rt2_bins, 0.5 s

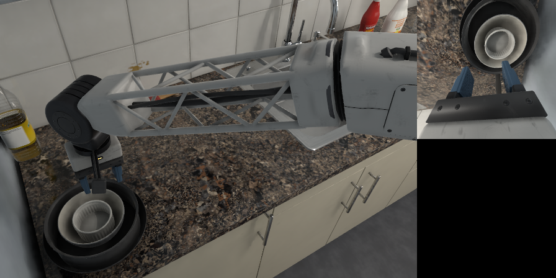R 770 656 192, 0 6 -100, 0 100 6, 57. Camera 267 685 761, 61 -36 -71, -50 -87 1

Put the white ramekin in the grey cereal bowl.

0 128 128 132 128 128 128 0
